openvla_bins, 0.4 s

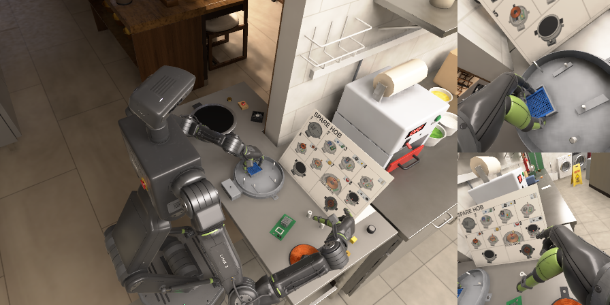R 362 218 1173, -23 -24 94, 96 -20 19, 72, tips 15 -12 123, 15 106 124, 6 44 74, -10 40 66, -21 39 60. L 110 67 1497, 0 66 75, -85 40 -35, 37, tips 15 -10 124, 15 -81 125, 6 -44 67, -10 -42 60, -21 -40 54. Base. Camera 1205, 2 -65 -76

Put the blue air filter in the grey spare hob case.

128 128 128 128 128 128 190 128 128 128 128 128 128 128 128 128 128 128 128 128 128 128 127 129 130 128 128 128 59 128 128 128 128 128 128 128 128 128 128 128 128 128 128 128 128 128 128
